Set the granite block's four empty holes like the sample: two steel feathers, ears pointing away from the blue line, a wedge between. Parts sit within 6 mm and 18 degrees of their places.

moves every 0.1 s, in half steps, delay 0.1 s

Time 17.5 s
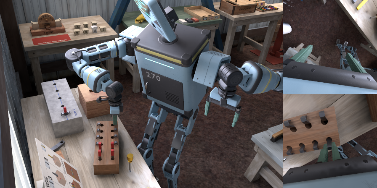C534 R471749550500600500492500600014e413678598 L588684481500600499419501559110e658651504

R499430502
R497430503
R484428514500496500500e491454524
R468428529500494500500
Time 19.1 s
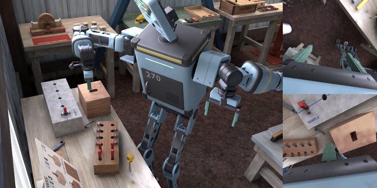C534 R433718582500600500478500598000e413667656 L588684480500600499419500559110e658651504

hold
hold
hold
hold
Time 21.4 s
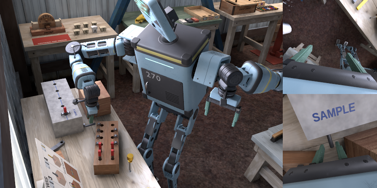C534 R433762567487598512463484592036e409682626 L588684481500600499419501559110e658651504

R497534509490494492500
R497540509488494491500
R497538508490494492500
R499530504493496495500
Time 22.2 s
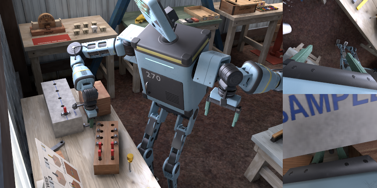C534 R433773569493600502457495590036e409686633 L588684481500600499419501559110e658651504

hold
R500506500503500499464
hold
R499504504502500501500
hold
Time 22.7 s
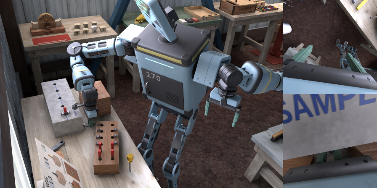C534 R433773569494600502457495590015e409686632 L588684480500600499419500559110e658651504

hold
hold
hold
R500514506
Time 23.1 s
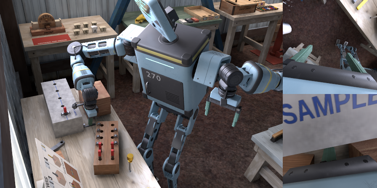C534 R433772569494600502457495590000e409686632 L588684481500600499419501559110e658651504

hold
R498500499500500500500 L498500499
hold
hold
hold
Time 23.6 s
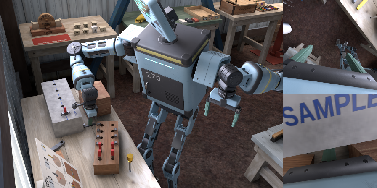C534 R433772569494600502457496590000e409686633 L588684481500600499419501559110e658651504

hold
R496490499493502512530
R489478496487502525500
R483474494483504528500
R481478493483504528500
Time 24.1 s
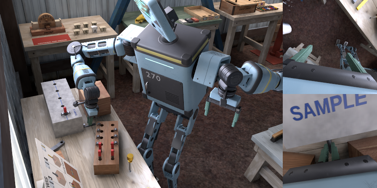C534 R431768568482598496459497591025e409685634 L588684481500600499419501559110e658651504

R480486491483504528500
R478492490484504526500
R482496491490502516500
R489498494496500505500
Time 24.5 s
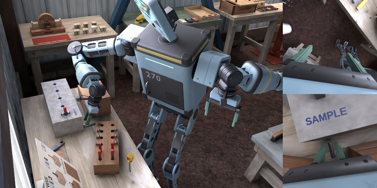C534 R427766566463592485462500592030e410686635 L588684481500600499419501559110e658651504

R494500498
hold
hold
R500500500
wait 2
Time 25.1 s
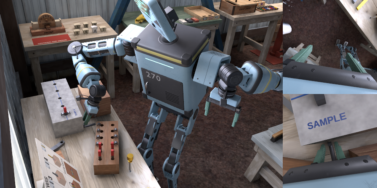C534 R425765566463591484462500592030e410686635 L588684481500600499419501559110e658651504

hold
R498514499
R496528499
R498528499
R499520497
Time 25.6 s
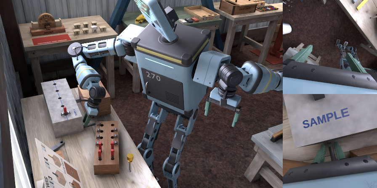C534 R425770565463591484462500592030e410688634 L588684481500600499419501559110e658651504

R499514497
R498508499
hold
hold
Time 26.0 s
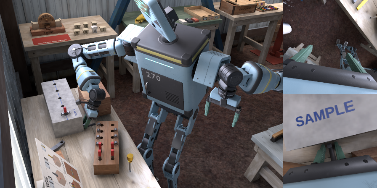C534 R425772565463591484462500592030e410689634 L588684481500600499419501559110e658651504

R500500500500500500470
hold
hold
hold
hold
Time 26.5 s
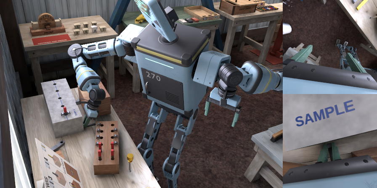C534 R425772565463591484462500592014e410689634 L588684481500600499419501559110e658651504

hold
R502482501
R504462501
R504436501
R504414501e495460515
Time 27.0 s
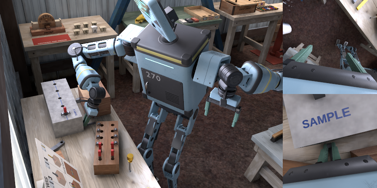C534 R425766565463591484461500592014e410686636 L588684481500600499419501559110e658651504

R504400501e495454515
R499398502500502500500e496458516
R493412508502516501500e497470509
R481428517502530501500e497472508
